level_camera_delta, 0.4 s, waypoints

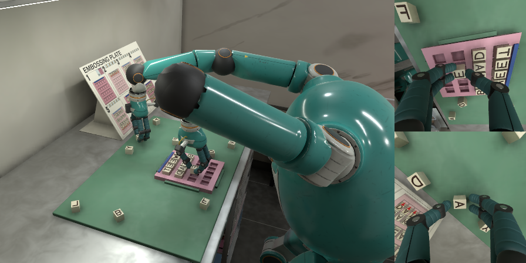R -182 596 969, 0 100 0, 54 0 -84, 33, tips 0 -26 145, 12 24 147, -12 24 147. L 21 575 763, 10 99 6, -85 5 52, 16, tips 0 17 145, 12 -15 145, -12 -18 147. Base. Camera 635, 3 51 86, 100 -6 0

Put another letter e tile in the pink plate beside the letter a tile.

R500499500500501500499t500500500i500500500m500500500 L501514500500500500485t500494498i500499501m500510497 B500500500
